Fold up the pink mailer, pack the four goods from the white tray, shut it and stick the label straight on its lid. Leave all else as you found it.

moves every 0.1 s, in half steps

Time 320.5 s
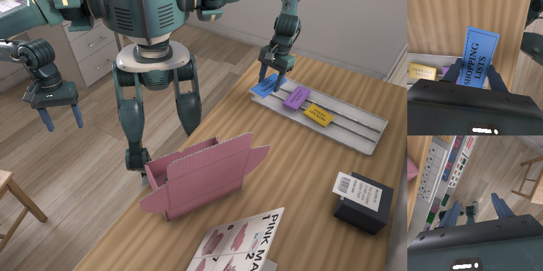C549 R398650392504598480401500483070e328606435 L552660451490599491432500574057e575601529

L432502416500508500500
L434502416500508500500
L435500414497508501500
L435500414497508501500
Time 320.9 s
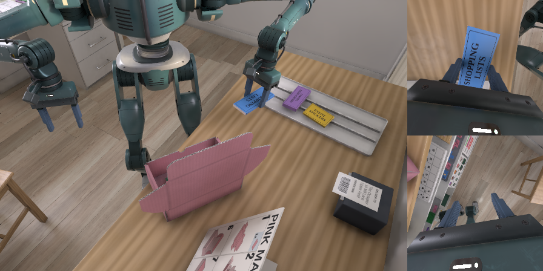C549 R398650392504598480401500483070e328606435 L537660431489599492437500578057e582596499

L434500416500508500500
L435500414500508500500e480478376
L435500414497508501500e471478388
L434498416497508501500
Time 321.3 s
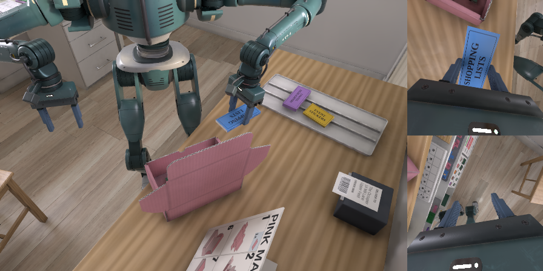C549 R398650392504598480401500483070e328607435 L522661413489599492442500582057e578591471

L434500416500508500500
L435500414500508500500
L435500414498510499500
L436500417497510501500
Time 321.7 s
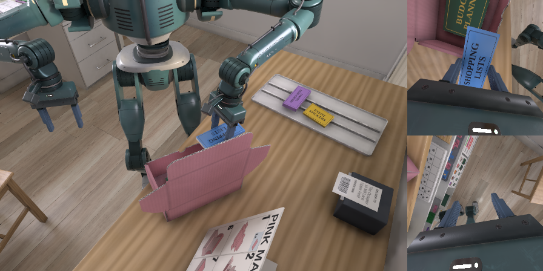C549 R398650392504598480401500483070e328607434 L507661394488599494448499585057e566591449

L437500415497508501500e429502423
L437502415498508499500e424500430
L441518421498508499500
L450540431500506500500
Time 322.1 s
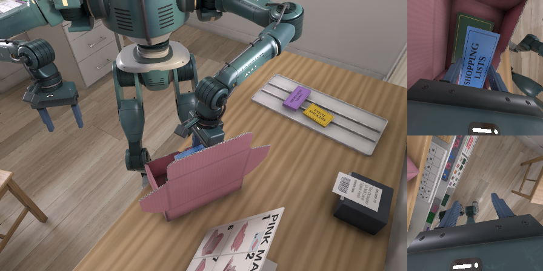C549 R398650392504598480401500483070e328607434 L492663376488599494453500588057e549593433

L474568456
L495588481
L504576495
L506550500
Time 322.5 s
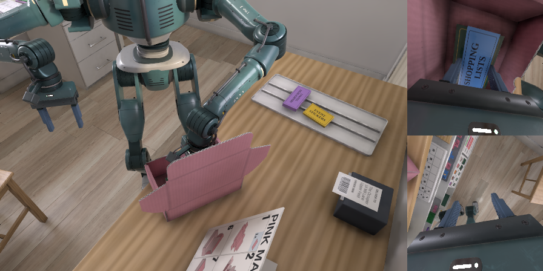C549 R398650392504598480401500483070e328607434 L489679369488599494454499589057e541603428

L504524501e496506499
L502508501498502499514
L500500500498502499513
L502500501500500500500
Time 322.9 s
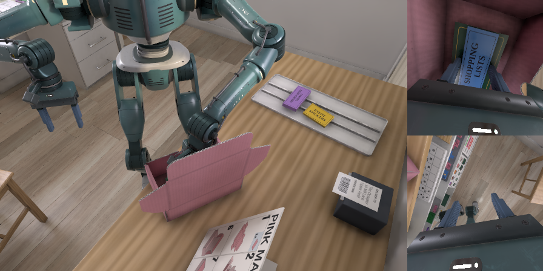C549 R398650392504598480401500483070e328606435 L489682370488599493455500589067e541603428

hold
hold
hold
L499454502
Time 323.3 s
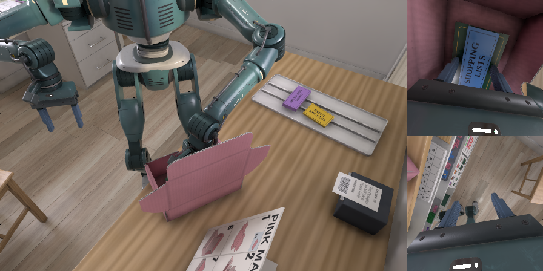C549 R398650392504598480401500483070e328606435 L489681370488599494455500589070e541603428

L500410504
L512402518500498500500
L529422535502496501500e545452528
L553458551500494500500e561466543
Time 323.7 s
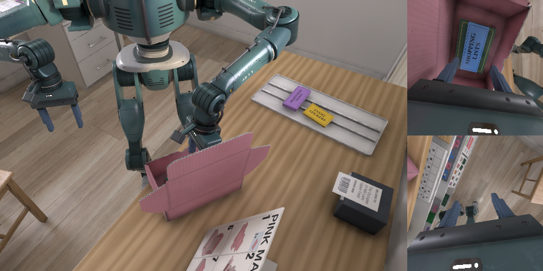C549 R398650392504598480401500483070e328606435 L494662375488599493453500588070e548593432

L571490566500492500500e574486559
L577506573502492501500e574498568
L577506573502492501500e570496574
L577508573502492501500
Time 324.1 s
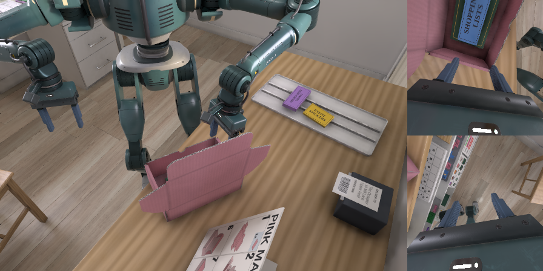C549 R398650392504598480401500483070e328606435 L510662391488599492447500585070e565591447

L577508573500492500500
L577506573500492500500
L577508573502492501500
L577508573503492499500
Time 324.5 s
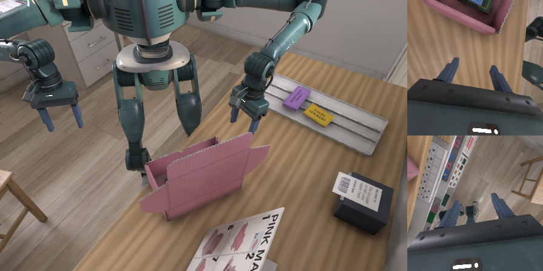C549 R398650392504598480401500483070e328607435 L528664407488599491442500582070e577593468

L577508573503492499505
L577506573500490500500
L577506573500490500500
L577506573500492500500
